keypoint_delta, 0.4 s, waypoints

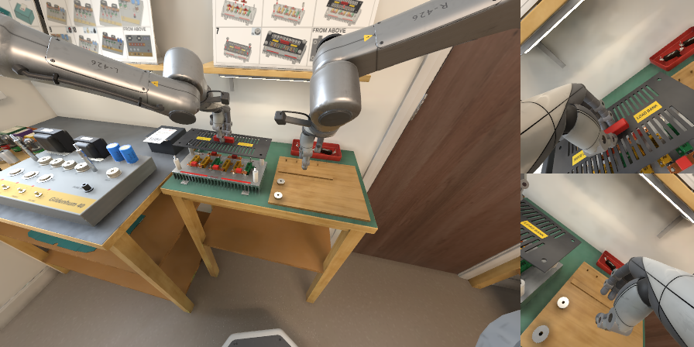R 129 297 406, 0 100 0, 23 0 97, 32, tips 15 27 134, 26 75 135, 7 75 135, -11 44 71. L -121 285 519, 0 100 1, -23 1 -97, 9, tips 16 -36 134, 25 -62 136, 7 -62 135, -11 -46 60. Base. Head -5 41. Camera 421, 0 65 76, 100 0 0

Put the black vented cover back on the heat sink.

R500500500499500496501500505t500500500i500500500m500501500r500500500 L483511465502500507498500489t500484495i498509497m499508496r500501501 B500500500
